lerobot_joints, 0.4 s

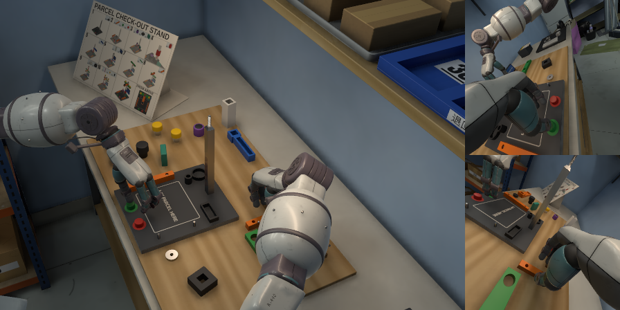R joints 89 19 -69 71 95 -67 -51, 788 93 70, 0 6 -100, -5 100 6, 33, tips 21 32 153, 30 85 154, 5 84 155. L joints 21 59 -5 131 77 -67 -23, 489 257 69, 3 -5 -100, -50 86 -6, 37, tips 22 -29 153, 30 -86 154, 6 -87 155. Torso joints 481. Base. Camera 268 -699 1057, 35 67 -65, 90 -44 3
{"right_j1.pos": 89.3, "right_j2.pos": 18.8, "right_j3.pos": -68.5, "right_j4.pos": 71.0, "right_j5.pos": 94.8, "right_j6.pos": -67.1, "right_j7.pos": -50.8, "right_grip.pos": 27, "right_thumb_x.pos": 21.4, "right_thumb_y.pos": 31.5, "right_thumb_z.pos": 153.2, "right_index_x.pos": 30.1, "right_index_y.pos": 85.0, "right_index_z.pos": 154.2, "right_middle_x.pos": 5.3, "right_middle_y.pos": 84.2, "right_middle_z.pos": 154.6, "left_j1.pos": 20.6, "left_j2.pos": 59.2, "left_j3.pos": -4.8, "left_j4.pos": 131.4, "left_j5.pos": 76.6, "left_j6.pos": -67.4, "left_j7.pos": -22.7, "left_grip.pos": 31, "left_thumb_x.pos": 21.7, "left_thumb_y.pos": -29.2, "left_thumb_z.pos": 153.1, "left_index_x.pos": 30.4, "left_index_y.pos": -86.4, "left_index_z.pos": 154.4, "left_middle_x.pos": 5.8, "left_middle_y.pos": -86.8, "left_middle_z.pos": 154.6, "t1.pos": 481.1, "forward.pos": 0.0, "left.pos": 0.0, "turn_left.pos": 0.0}

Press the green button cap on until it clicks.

{"right_j1.pos": 89.3, "right_j2.pos": 18.8, "right_j3.pos": -68.5, "right_j4.pos": 70.9, "right_j5.pos": 94.8, "right_j6.pos": -67.1, "right_j7.pos": -50.9, "right_grip.pos": 28, "right_thumb_x.pos": 21.6, "right_thumb_y.pos": 31.5, "right_thumb_z.pos": 153.2, "right_index_x.pos": 30.0, "right_index_y.pos": 85.1, "right_index_z.pos": 154.2, "right_middle_x.pos": 5.3, "right_middle_y.pos": 84.3, "right_middle_z.pos": 154.5, "left_j1.pos": 20.3, "left_j2.pos": 58.9, "left_j3.pos": -5.1, "left_j4.pos": 131.1, "left_j5.pos": 76.2, "left_j6.pos": -67.0, "left_j7.pos": -23.1, "left_grip.pos": 31, "left_thumb_x.pos": 21.8, "left_thumb_y.pos": -29.3, "left_thumb_z.pos": 153.2, "left_index_x.pos": 30.4, "left_index_y.pos": -86.3, "left_index_z.pos": 154.4, "left_middle_x.pos": 5.8, "left_middle_y.pos": -87.2, "left_middle_z.pos": 153.9, "t1.pos": 481.1, "forward.pos": 0.0, "left.pos": -0.1, "turn_left.pos": 0.0}
